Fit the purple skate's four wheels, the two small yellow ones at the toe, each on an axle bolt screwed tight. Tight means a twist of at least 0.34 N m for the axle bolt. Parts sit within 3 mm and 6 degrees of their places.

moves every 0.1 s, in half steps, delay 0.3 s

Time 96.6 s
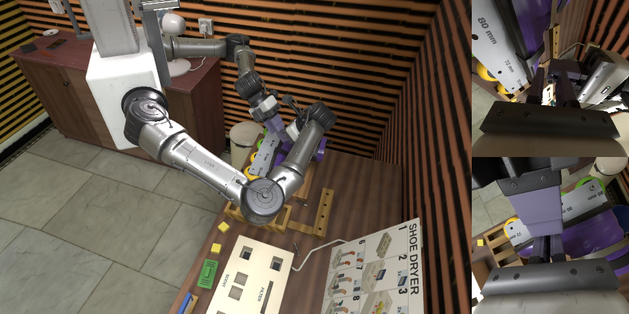C545 R535671442450576541563500577006e511650358 L532666444555571455555429455022e498639546

hold
hold
hold
hold
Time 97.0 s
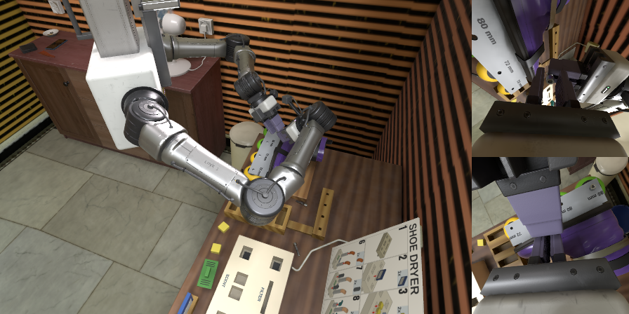C545 R535671442450576541563500577006e511650358 L532666444555570455554429455022e498639546

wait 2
R500500500500500500540
R500500500500500500540
R500500500500500500540
R500500500500500500540
R500500500500500500540
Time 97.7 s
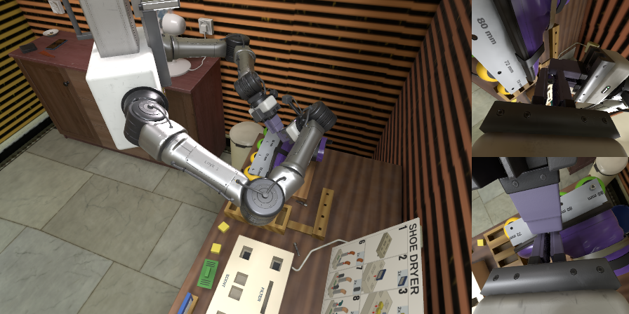C545 R535671442450576541563500577006e511650358 L532666444555570455554429455012e498639546

R500500500500500500539
hold
hold
hold
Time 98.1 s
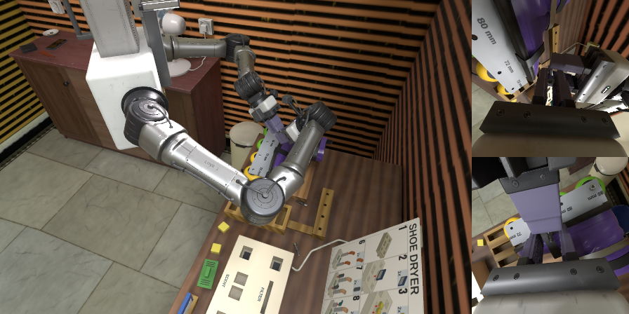C545 R535671442450576541563500577033e511650358 L532666444555570455554429455012e498639546

hold
R503498497 L499502504501500502500
R506494491498502500500 L496506507505500505500
R513494479492506498500 L492514517510500511500
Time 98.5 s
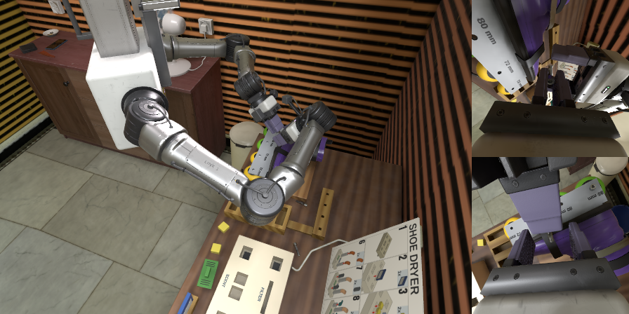C545 R535671442450576541563500577058e511650358 L532666444555570455554429455012e498639546

R520498460484514498500 L488524526516502520500
R528510437476524498500 L485532536524502528500
R533526415466536498500 L484536541532500537500
R532542401458546496500 L482540541537500544500
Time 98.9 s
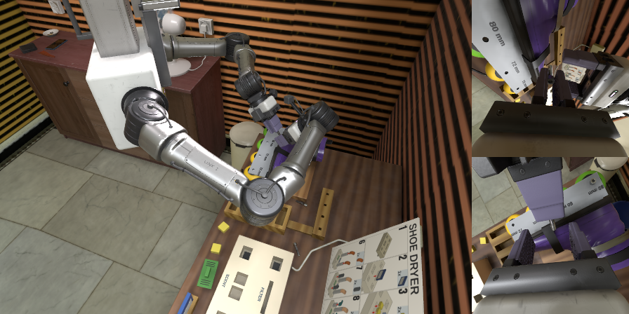C545 R537671439451578540566503575058e510649357 L531668447551576459558435452012e498638547

R531554398454552493500 L483540535538502546500
R528564404455558489500 L485538527535502542500
R525574415456562485500 L488532522530500536500
R521582431459564482500 L490526516524500528500
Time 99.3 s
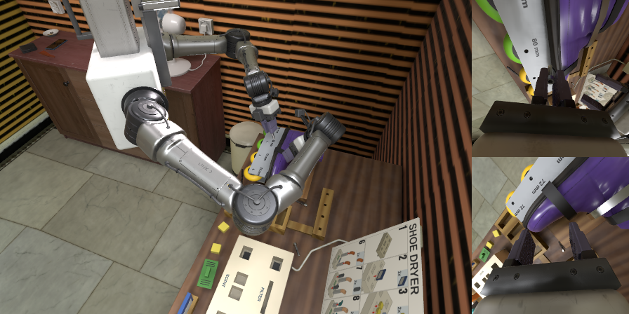C545 R543677421463588530584517551058e506645349 L527676455527594478572466440012e499634546

R516588450464564481500e481504483 L494516509516502518500
R511586470470560480500 L499508506508500510500
R508576483476552480500
R504558493483538484500
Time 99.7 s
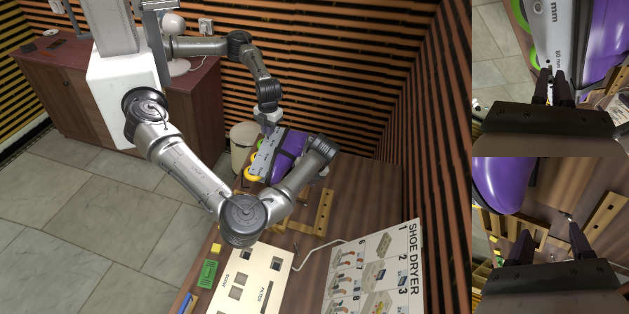C545 R548693404483598514599516503058e498645341 L525683459503600498576496435012e500634539

R503538497490524489500
R502518499495512495500
L500500498
R500502502
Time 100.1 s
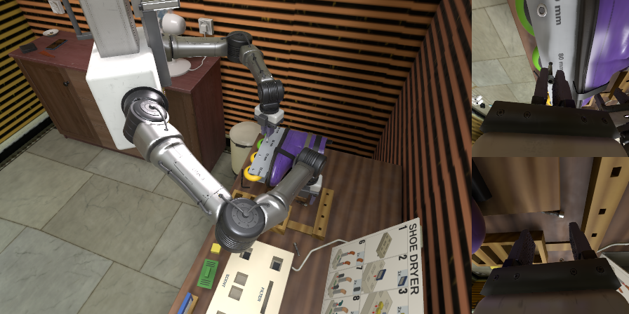C545 R550708401498600501595502469058e497648340 L525683460500600500576500435012e501634538

hold
R500500500
L500502500
L500506500499500498500
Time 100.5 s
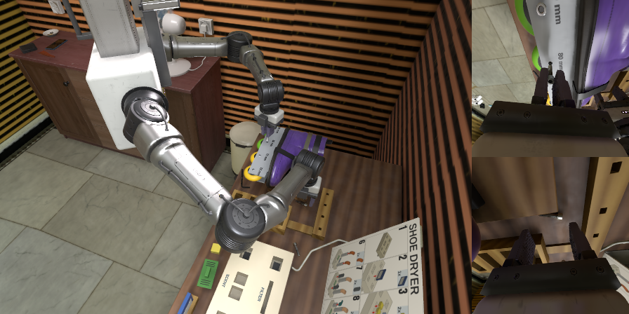C545 R550709401500600500594500466058e497649341 L525683460500600500576500435012e501634538

L500510500497500495500
L500512502
L500512502
L500512500
L500510500
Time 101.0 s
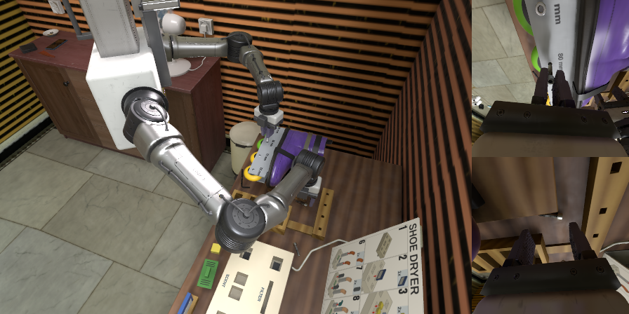C545 R550709401500600500594500466058e497649341 L525684459502600498576498435012e500635538

L500510500
L500512500e500500498
L500512500
L500510500
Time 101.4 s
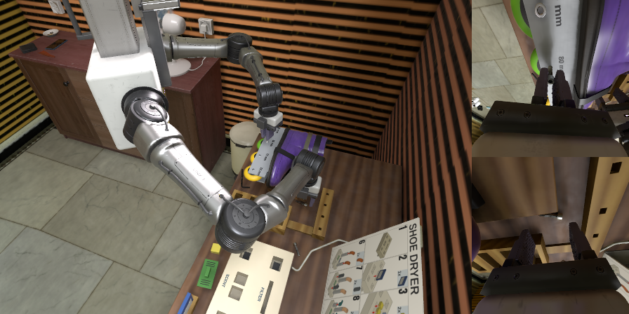C545 R550709401500600500594500466058e497649341 L525687460502600498576497435012e500636539

L500512500
L500512500
L500512500
L500510500
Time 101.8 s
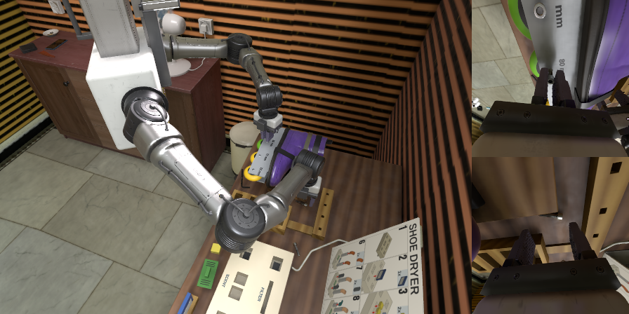C545 R550709401500600500594500466058e497649341 L525689460502600498576497435012e500637539

L500510500
L500510500
L500510500
L498508500
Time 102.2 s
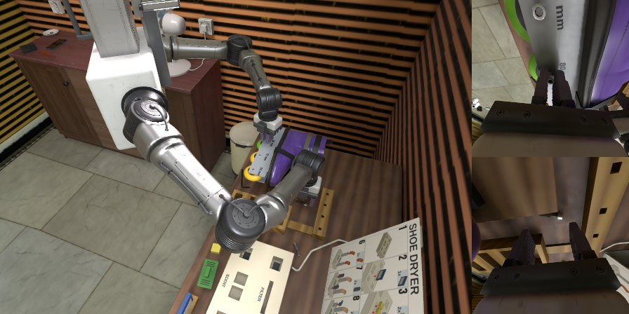C545 R550709401500600500594500466058e497649341 L525692460502600498576497435012e500638538

L498506500
hold
hold
R498504500500504500496 L498504500503528503500
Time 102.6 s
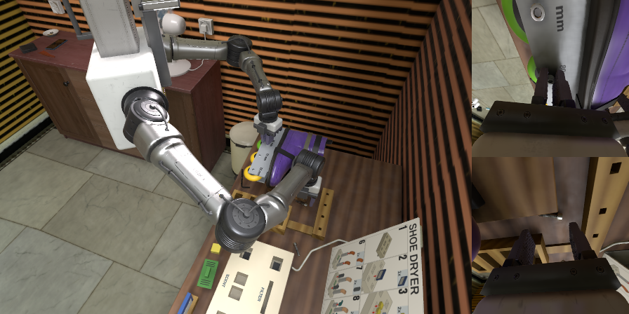C545 R550709401500600500594500466058e497648341 L525693460502600498576497435012e500639538

R500508500500508500500 L498504500505558503500
R500516500500510500500 L498504500503584503500
R502526500500510500500 L498504500501596502500
R500532500500508500500 L498506500502604500500e503486497
R500534500 L498506500500602500500
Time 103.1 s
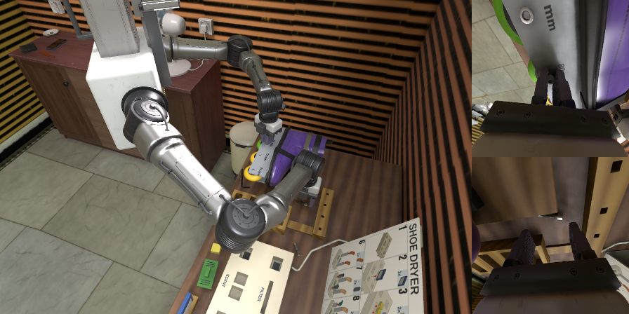C545 R550710401500600500593500463058e497649341 L525693460501600500562499422012e500638537

R498530500500502500500 L498504500500590500500
R499524498 L498504501500574500500
R499514498 L498504501500544500500
R500508500 L498504501502518500500
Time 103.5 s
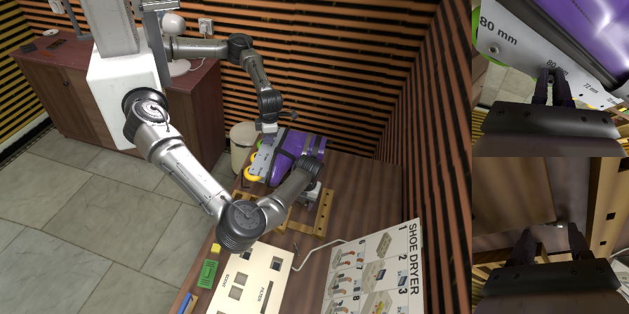C545 R551716401500600500591500458054e497652342 L525693460500600500496500400012e501636537

hold
hold
hold
L498500500500500500500
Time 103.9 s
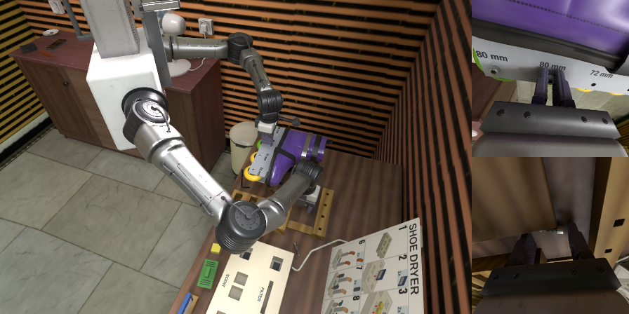C545 R551719401500600500591500458054e497653343 L525693460501600500462500407012e501636537

hold
hold
hold
L500500500
hold
hold
hold
R500500500500500500483 L500500500500500500510
L500500500500500500507
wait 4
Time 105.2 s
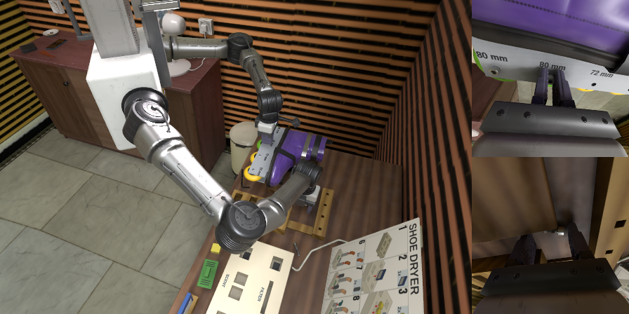C545 R551720401500600500591500458054e497653343 L525693460501600500462500407012e501636537

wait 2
L500500502
R500494500500500500490 L502502509
R500486500 L502504517
R500476500 L487504519
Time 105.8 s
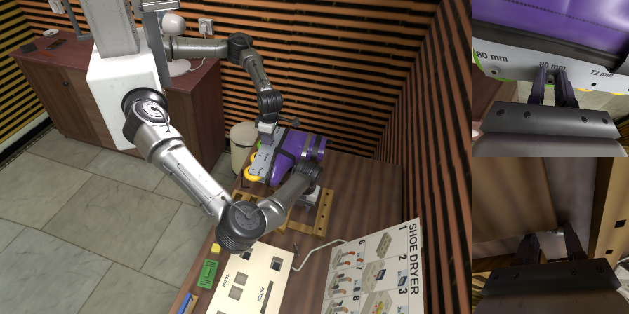C545 R551720401500600500591500458042e497653343 L525693460501600500462500407019e501636537

R500472500500506500500 L473502518
R500476500500524500500 L470502503
R501482496500544500500 L486502480
R503488486500570500500 L523500464
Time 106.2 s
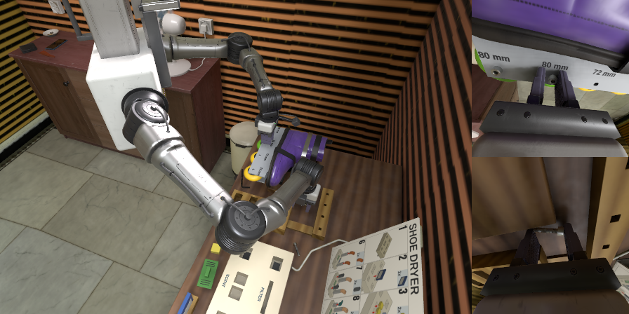C545 R551717400500600500591500458042e497652342 L524693461501600499462499408020e500636539

R505494479500588500500 L553500470
R506500477500596500500 L550498490
R506500477500596500500 L521498515
R504506483500592500500 L477500536
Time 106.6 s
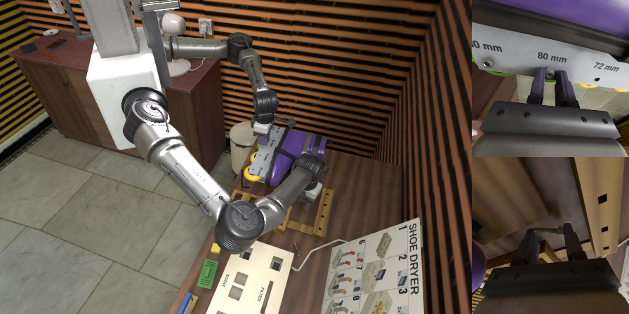C545 R551713400500600500574500432042e496651341 L523694460501600501463501407020e501636537

R502510490500580500500 L447500532500500500500
R501518496500552500500 L452502511
R500522500500526500500 L479500485
R500524498 L523500466
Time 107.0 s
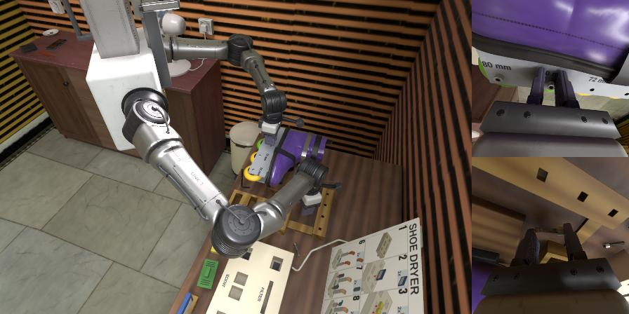C545 R552713395500600500514500401042e494652339 L527693460501600499462500408020e500636537

R501522494 L553500468e507496456
R501516496 L548500489e505490479
R501510496e504500501 L520498517e497494514
R500506500500500500500 L477500536e494498540
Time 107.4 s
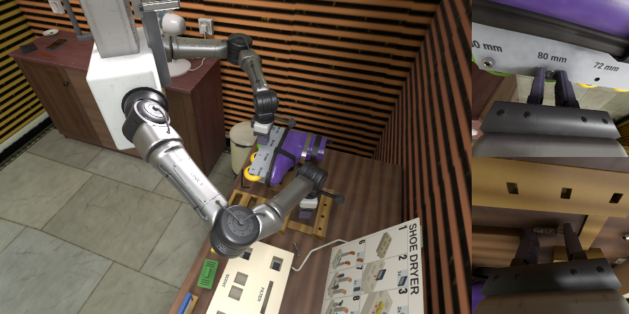C545 R552717395500600500489500401042e493654340 L523694460500600501463501407020e500637537

L447498530
L452500511
L479500485
L523500466
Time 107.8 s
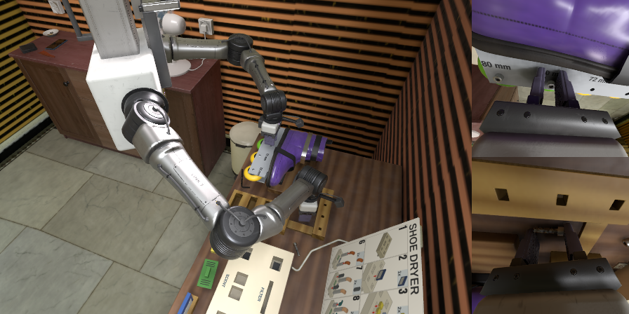C545 R552719393500600500489500401042e494654340 L527694460500600499462499407020e501636537

L553500470
L550498490
L523498516
L477500536
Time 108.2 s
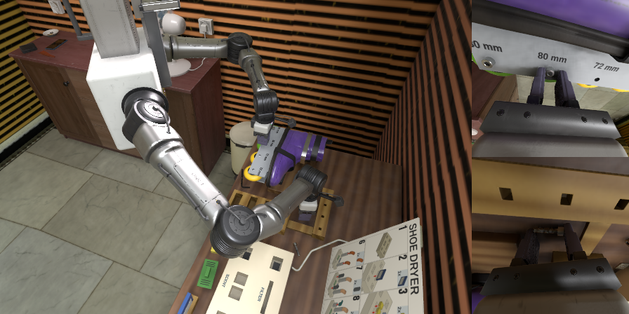C545 R552720394500600500489500401042e494654340 L523694460500600501463501407020e501636537

L445502532
L450502510
L477502484
L519502465
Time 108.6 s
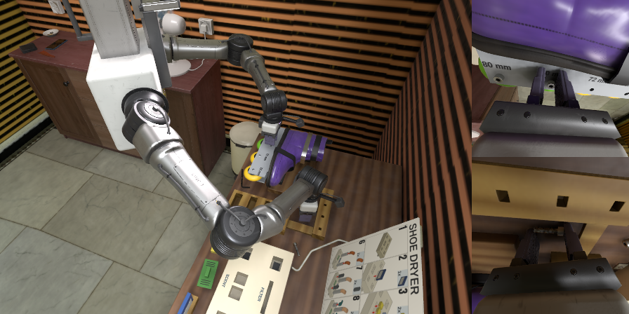C545 R552720393500600500489500401042e494654340 L527693460501600499462499407020e500636537

L553500470
L550498490
L525498514
L479500534e494492542
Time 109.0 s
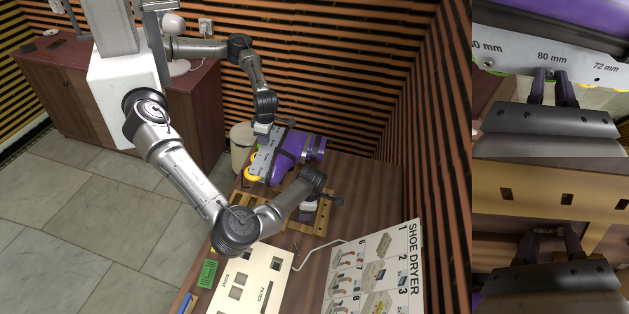C545 R552720394500600500489500401042e494654340 L523694460500600501463501407020e500637537

L445502532
L450502512
L477502486
L521500466
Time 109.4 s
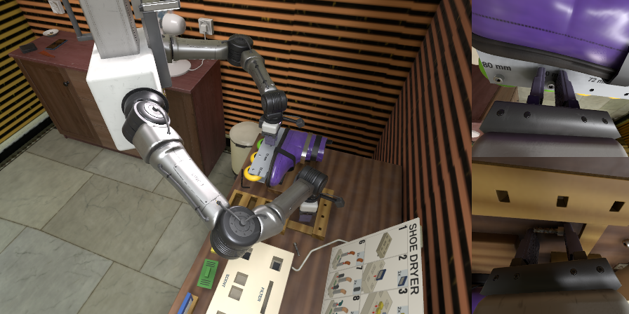C545 R552720393500600500489500401042e494654340 L527693460500600499462499407020e500636537

L553498470
L550498490
L528498513
L495500528
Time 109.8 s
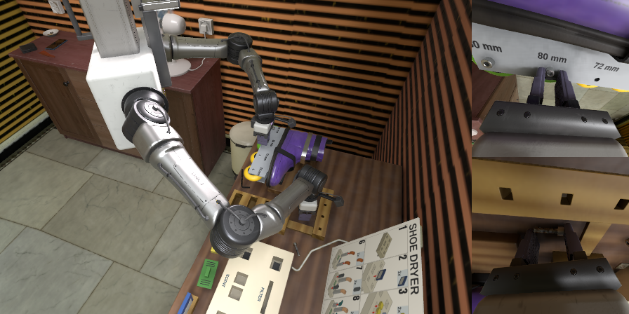C545 R552720394500600500489500401042e494654340 L523694460500600501463501407020e500636537

L474500522
L474502512
L484502500
L493502496
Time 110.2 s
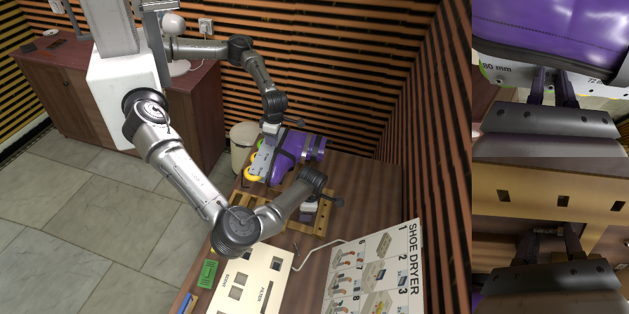C545 R552720393500600500489500401042e494654340 L528693459500600499462499407020e501636536

L497500495
hold
hold
R498502500500502500510
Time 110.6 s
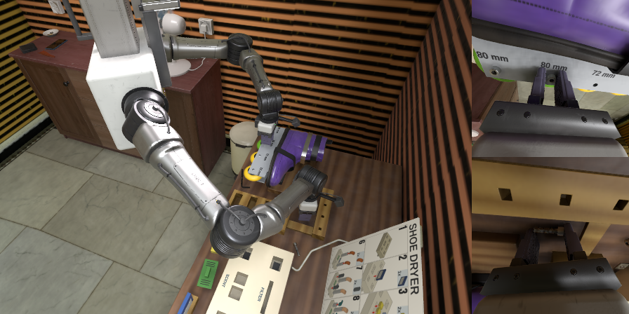C545 R552720394500600500489500401042e494654340 L525694460501600500462500407019e500637537

R498502500500502500509
hold
hold
hold
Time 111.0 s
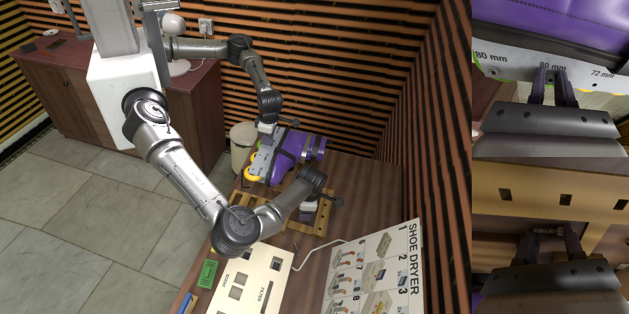C545 R552720394500600500488500401042e494654340 L525694460500600500462500407019e500637537

R500500500
hold
R500494500
R500486500500496500500
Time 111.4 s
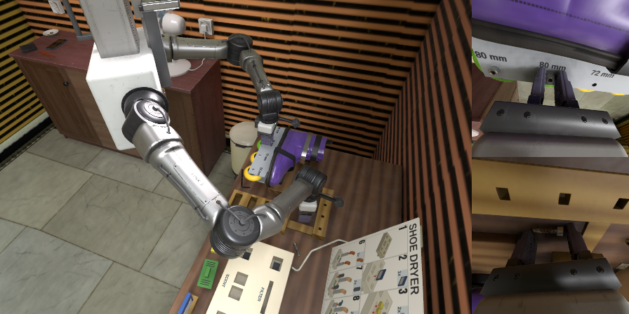C545 R552720394500600500488500401051e494654340 L525694460500600500462500407019e500637537

R500474500500488500500
R502464500500476500500
R502454500500458500500
R502450500500438500500
R505454503500418500500
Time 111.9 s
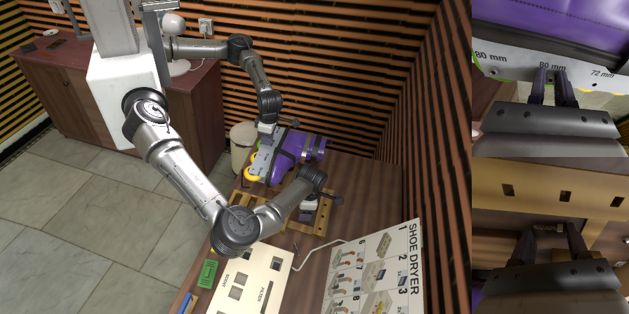C545 R552717394500600500492500400051e494653340 L525694460500600500462500407019e500637537

R511466507500406500500
R514484510500402500500
R514500510500404500500
R511514507500414500500
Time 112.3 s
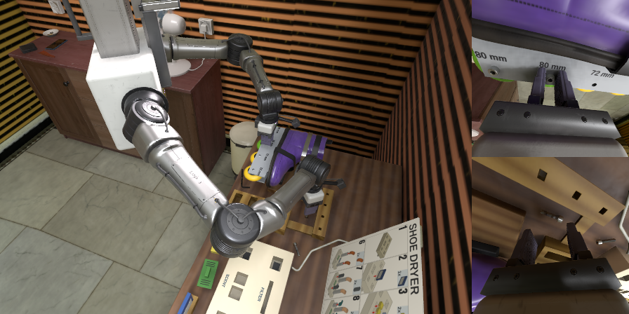C545 R553707394500600500534500406051e494649338 L525694460500600500462500407019e500637537

R507520504500428500500
R504520501500450500500
R502514500500470500500
R500506500500486500500
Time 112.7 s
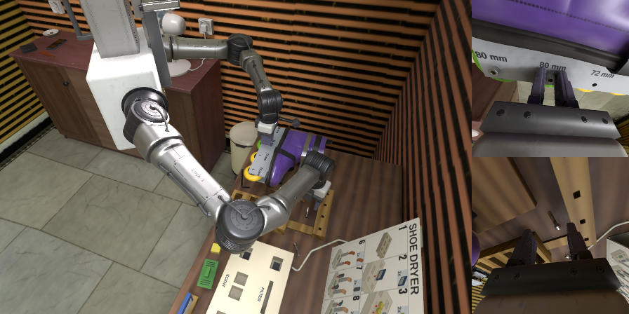C545 R555706396500600500585500448051e496649340 L525694460500600500462500407019e500637537

hold
R500500500
hold
R500500500500500500466
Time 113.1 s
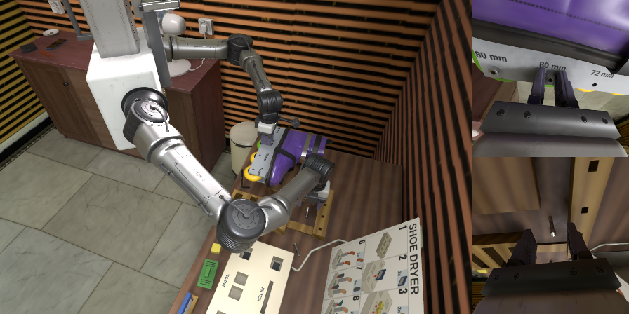C545 R556709396500600500596500472051e497650341 L525694460500600500462500407019e500637537

hold
hold
hold
hold
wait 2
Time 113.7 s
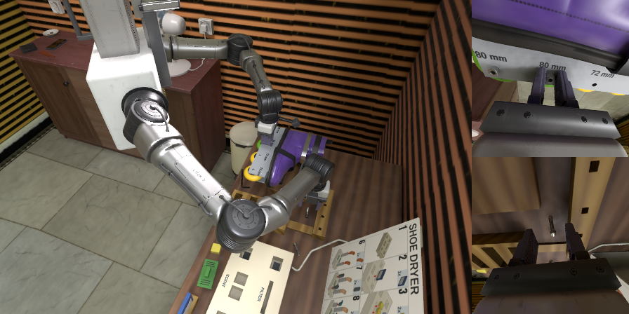C545 R556709396500600500596500472042e497650341 L525694460500600500462500407019e500637537

hold
hold
R502504500
R502508500500502500500
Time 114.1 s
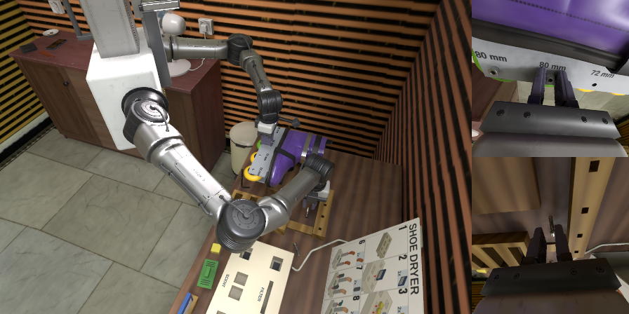C545 R556709396500600500596500472017e497650341 L525694460500600500462500407019e500637537

R501518502500504500500
R501526502
R500532500500502500500
R500532500
R500530500
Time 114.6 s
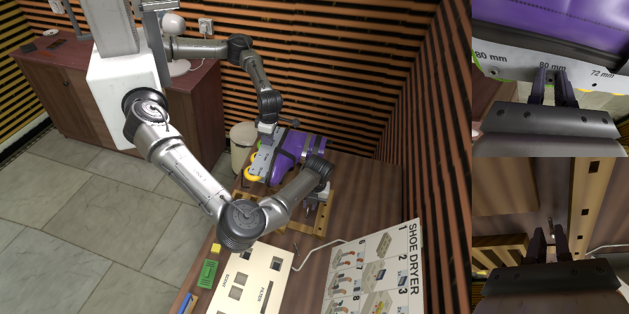C545 R556711396500600500596500470017e497650342 L525694460500600500462500407019e500637537

R500524500
R500514500
R500508500
hold
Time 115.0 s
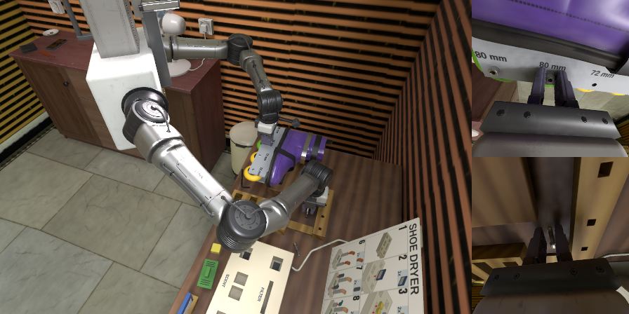C545 R556718396500600500595500470017e497653343 L525694460500600500462500407019e500637537

hold
R500500500500500500483 L500500500500500500511
hold
hold
